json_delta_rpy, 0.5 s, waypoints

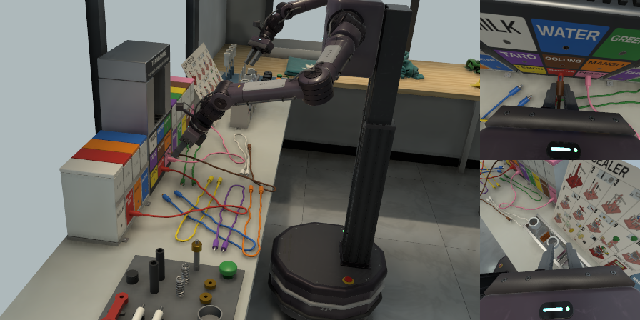R 441 -300 1015, 43 51 -74, 76 -64 0, 24. L 592 419 879, 57 -1 -82, -1 -100 0, 14. Base. Camera 197 1941 1620, 11 -89 -44, -99 -14 5

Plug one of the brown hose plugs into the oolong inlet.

{"right": {"position": {"x": 0.4, "y": -0.6, "z": -0.5}}, "left": {"position": {"x": 31.9, "y": -2.3, "z": 0.3}, "rotation": {"roll": 0.2, "pitch": -0.2, "yaw": -0.2}, "grip": 0.00}, "base": {"forward": 0.0, "left": 0.4, "turn_left": 0.0}}
